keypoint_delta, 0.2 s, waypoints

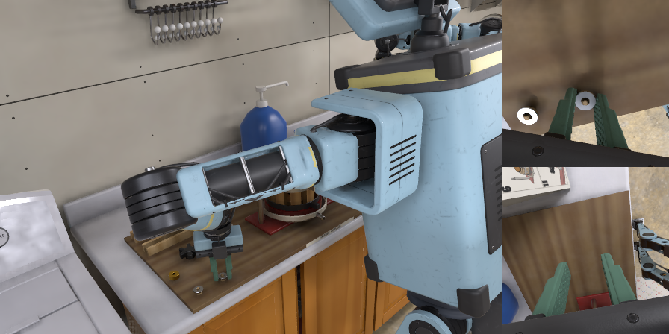R 411 414 1341, 0 100 -1, 64 -1 -77, 38. L -121 650 804, -1 100 0, 99 1 14, 22. Base. Camera 679, -3 42 91, 100 8 0

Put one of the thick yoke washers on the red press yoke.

L501479502478500497522500503 B500500500
